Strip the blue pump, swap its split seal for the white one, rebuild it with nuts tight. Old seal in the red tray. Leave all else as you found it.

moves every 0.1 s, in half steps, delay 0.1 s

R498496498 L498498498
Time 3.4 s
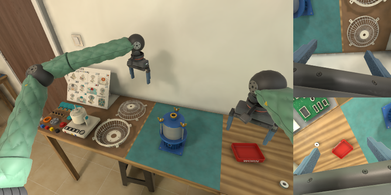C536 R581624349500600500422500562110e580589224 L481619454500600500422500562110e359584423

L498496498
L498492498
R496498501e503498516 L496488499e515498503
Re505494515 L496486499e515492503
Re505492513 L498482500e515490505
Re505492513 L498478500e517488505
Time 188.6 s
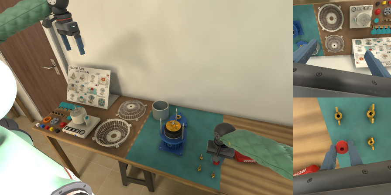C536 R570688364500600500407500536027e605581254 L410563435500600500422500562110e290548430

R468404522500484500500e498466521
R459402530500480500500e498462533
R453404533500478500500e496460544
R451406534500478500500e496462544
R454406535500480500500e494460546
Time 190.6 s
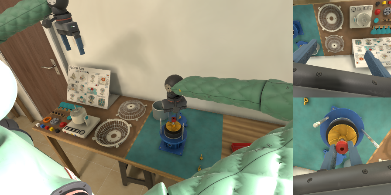C536 R522651401500600500402500482027e595561303 L410563435500600500422500562110e291548430

hold
R502498498
R502502498
R501508496
R499510496
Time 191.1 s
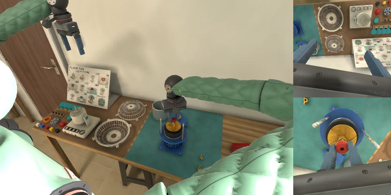C536 R523652401500600500402500482027e595562303 L410563435500600500422500562110e291548430

R500508498
R500508498
R500508498
R502508498
R502506498
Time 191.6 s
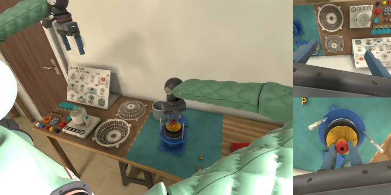C536 R522655401500600500402500482027e595564304 L410563435500600500422500562110e291548430

hold
hold
hold
R502500498500542500500e498500509
R502500498500586500500
R502500498500602500500e496494509
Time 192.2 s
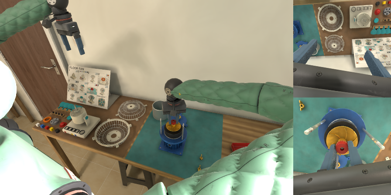C536 R522656401500600500401500513027e595563304 L410563435500600500422500562110e291548430

R502500498500602500500
R502500498500604500500
R502500498500602500500e498500509
R502500498500604500500
R500500498500604500500e494492511
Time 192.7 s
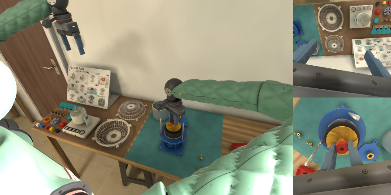C536 R522656401500600500455500589027e594561305 L410563435500600500422500562110e291548430

R500500498500602500500
R500500498500604500500
R500500498500602500500e496496511
R500500498500602500500
R500500498500600500500e494492511
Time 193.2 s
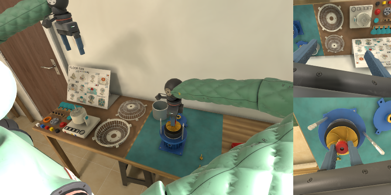C536 R523656401500600500548500588027e594558305 L410563435500600500422500562110e291548430

R500500498500604500500
R500500498500604500500e494494511
R500500498500602500500
R500500498500602500500e496496511
R500500498500602500500
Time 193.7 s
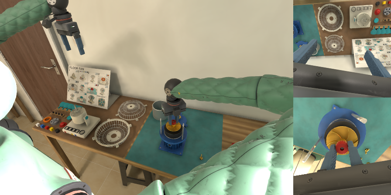C536 R522656401500600500600500509027e593555306 L410563435500600500422500562110e291548430

R500500498500602500500e492492514
R502500498500602500500
R502500498500602500500e494494511
R502500498500602500500
R502500498500604500500e492490512
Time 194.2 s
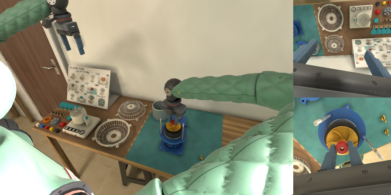C536 R522656401500600500563500423027e591552307 L410563435500600500422500562110e291548430

R502500498502602500500
R502500498500604500500e490488514
R502500498500602500500
R502500498502600500500
R502500498500594500510e490490514
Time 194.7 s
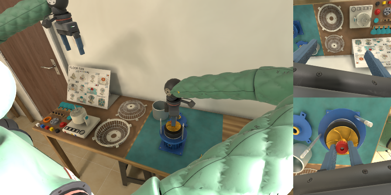C536 R522656401500600500472500404027e589547308 L410563435500600500422500562110e291548430

R502500498500560500509
R502500498502522500500
hold
R499496496500492500500
R499496496500454500500
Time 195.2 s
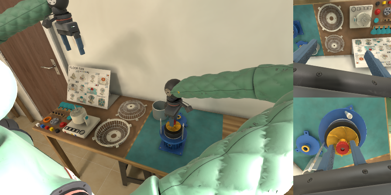C536 R523656401500600500449500414036e589546308 L410563435500600500422500562110e291548430

R499498496500414500500e505522507
R502498498500396500500
R502498498500392500500e505522505
R501500496500394500500
R500496498502392500500e505522505
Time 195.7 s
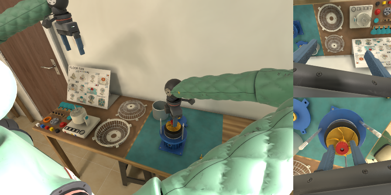C536 R523656401500600500539500408036e591550307 L410563435500600500422500562110e291548430

R500496498502392500500
R499498496500394500500e503520507
R499500496500392500500
R500496498500396500500e501518508
R502498498500396500500
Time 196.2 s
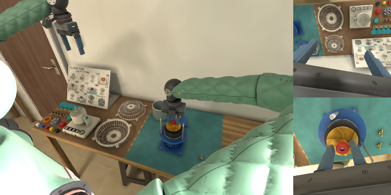C536 R522656401500600500599500485036e592554306 L410563435500600500422500562110e291548430

R502498498500392500500e503516506
R501498496500394500500
R500496498502396500500e501516506
R500498498500394500500
R500498498500394500500e501516508
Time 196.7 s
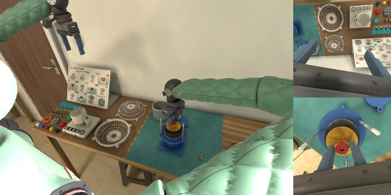C536 R522656401500600500565500576036e593558306 L410563435500600500422500562110e291548430

R501498496500392500500
R501498496500394500500e501514506
R499498496500392500500
R500496498500392500500e500512508
R502498498500392500500
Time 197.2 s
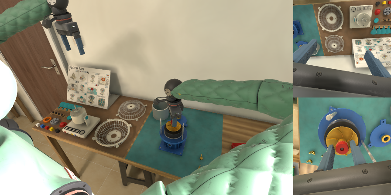C536 R522656401500600500468500595036e594560305 L410563435500600500422500562110e291548430

R502498498500392500500
R500498498500394500500e503516506
R500498498500394500500
R499498496500392500500e500512508
R501498496500392500500
